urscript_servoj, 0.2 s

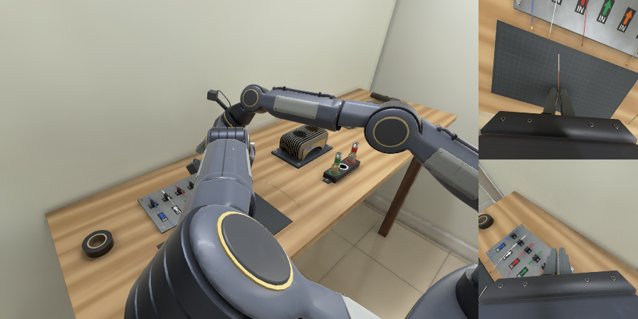R joints -21 75 -10 23 15 49 -36, 776 86 98, 50 50 -71, 70 -71 0, 4. L joints 22 47 49 85 126 -77 53, 527 177 34, 0 0 -100, 24 -97 0, 8. Torso joints 442. Camera 209 420 499, 63 -54 -56, -64 -77 1
servoj([-0.3611, 1.3076, -0.1739, 0.3981, 0.2607, 0.8637, -0.6272]) # right
rq_move(245) # right
servoj([0.3920, 0.8172, 0.8593, 1.4869, 2.1907, -1.3470, 0.9287]) # left
rq_move(236) # left
set_torso([0.442])

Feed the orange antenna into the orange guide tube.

rq_move(238) # right
servoj([0.3929, 0.8286, 0.8377, 1.5034, 2.1832, -1.3150, 0.9956]) # left
rq_move(234) # left
